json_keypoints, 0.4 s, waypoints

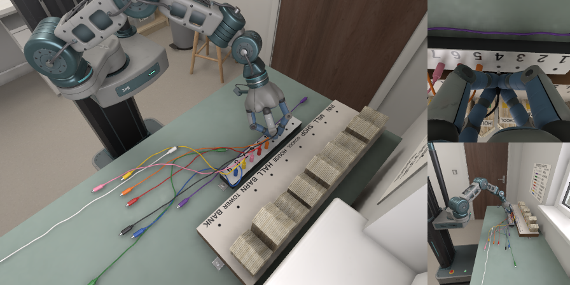R 630 184 811, 49 -5 -87, 65 69 32, 6, tips 0 -10 153, 8 0 152, 0 15 155, -16 0 156. Camera 841 -270 1404, -43 41 -80, 74 68 -5
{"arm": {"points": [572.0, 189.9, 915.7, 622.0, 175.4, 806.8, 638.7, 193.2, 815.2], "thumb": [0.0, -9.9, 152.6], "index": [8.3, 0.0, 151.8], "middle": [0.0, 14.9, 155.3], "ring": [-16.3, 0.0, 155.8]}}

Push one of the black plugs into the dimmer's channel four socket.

{"arm": {"points": [571.2, 189.4, 901.8, 624.0, 177.0, 794.3, 636.9, 190.8, 800.9], "thumb": [0.0, 2.0, 144.8], "index": [-11.2, 0.0, 138.1], "middle": [0.0, -12.4, 137.0], "ring": [13.2, 0.0, 136.3]}}
